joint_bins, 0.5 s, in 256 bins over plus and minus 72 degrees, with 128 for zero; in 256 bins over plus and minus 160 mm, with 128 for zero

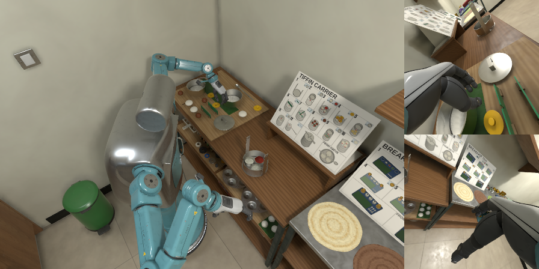R joints 64 75 -15 140 80 -102 53, 401 -313 1052, 0 0 -100, 100 0 0, 96, tips 15 -12 123, 21 106 124, 4 106 125. L joints 96 109 -104 100 123 -49 -63, 348 527 841, -1 -1 -100, -81 59 0, 23, tips 15 -28 124, 24 -66 125, 6 -66 125. Torso joints 227. Base. Camera 393 -703 1947, -10 65 -75, 99 5 -9

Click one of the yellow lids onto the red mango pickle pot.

128 128 128 128 128 128 128 255 128 128 128 128 128 128 128 128 128 131 130 120 114 139 121 104 64 128 128 128 128 128 128 128 128 128 128 128 128 128
